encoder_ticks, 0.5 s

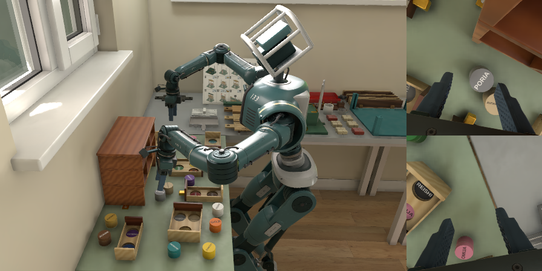R joints 116 52 -125 97 -76 74 -132, 481 -297 122, 1 1 -100, -17 -99 -1, 56. L joints 89 53 -95 110 76 -81 73, 476 235 92, 21 5 -98, 25 -97 0, 56. Torso joints 351. Base. Camera 291 1267 851, 2 -88 -47, -100 -3 1
3363,2641,630,3153,1182,2890,548,56,3064,2651,968,3301,2907,1127,2880,56,351,0,0,2048

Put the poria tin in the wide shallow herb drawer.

3365,2640,628,3151,1182,2893,547,56,3034,2585,930,3297,2810,1119,3146,56,351,0,0,2048
